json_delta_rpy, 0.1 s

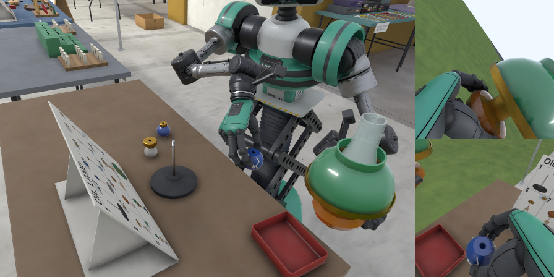R 519 231 201, -6 46 -89, 99 13 -1, 43, tips 16 17 124, 24 74 125, 5 75 125, -10 43 56, -22 42 51. L 563 457 244, 100 0 5, 0 -100 4, 80, tips 13 3 125, 23 -91 126, 5 -93 125, -8 -30 77, -22 -42 51. Base. Camera 1016 529 618, -62 -56 -55, -69 72 5

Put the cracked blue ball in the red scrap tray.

{"right": {"grip": 0.29}, "left": {"position": {"x": 0.3, "y": 0.0, "z": -0.2}, "grip": 0.68}, "base": {"forward": 0.0, "left": -0.1, "turn_left": 3.1}}
